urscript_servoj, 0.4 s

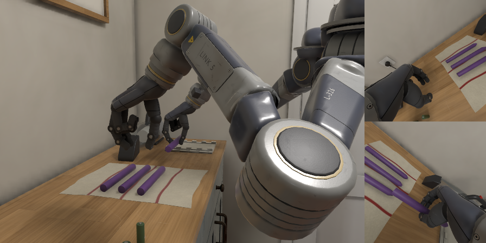R joints 53 64 -77 109 41 -84 45, 510 -191 958, 0 0 -100, 100 2 0, 16, tips 15 30 124, 23 61 125, 6 61 125, -10 42 56, -22 42 51. L joints 59 69 -61 116 58 -94 43, 469 223 1047, 0 -10 -99, -100 -1 0, 29, tips 15 -25 124, 24 -68 126, 7 -69 125, -10 -40 66, -22 -39 60. Torso joints 576. Base. Camera 240 751 1178, 25 -96 -16, -97 -25 0
servoj([0.9170, 1.1136, -1.3465, 1.9004, 0.7191, -1.4580, 0.7878]) # right
rq_move(212) # right
set_thumb([0.015, 0.030, 0.124]) # right
set_index([0.023, 0.061, 0.125]) # right
set_middle([0.006, 0.061, 0.125]) # right
set_ring([-0.010, 0.042, 0.056]) # right
set_little([-0.022, 0.042, 0.051]) # right
servoj([1.0363, 1.2014, -1.0579, 2.0328, 1.0079, -1.6446, 0.7471]) # left
rq_move(178) # left
set_thumb([0.015, -0.025, 0.124]) # left
set_index([0.024, -0.068, 0.126]) # left
set_middle([0.007, -0.069, 0.125]) # left
set_ring([-0.010, -0.040, 0.066]) # left
set_little([-0.022, -0.039, 0.060]) # left
set_torso([0.576])
set_base([0.000, 0.000, 0.0000])

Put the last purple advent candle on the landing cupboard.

servoj([0.6393, 1.1164, -1.3781, 1.9374, 0.6074, -1.6066, 1.0693]) # right
rq_move(251) # right
set_thumb([0.017, 0.045, 0.119]) # right
set_index([0.022, 0.054, 0.123]) # right
set_middle([0.006, 0.054, 0.122]) # right
set_ring([-0.011, 0.043, 0.055]) # right
set_little([-0.021, 0.042, 0.051]) # right
servoj([1.0378, 1.1990, -1.0594, 2.0338, 1.0065, -1.6431, 0.7464]) # left
set_index([0.024, -0.069, 0.126]) # left
set_ring([-0.010, -0.041, 0.066]) # left
set_little([-0.022, -0.039, 0.059]) # left
set_base([0.000, 0.000, 0.0001])
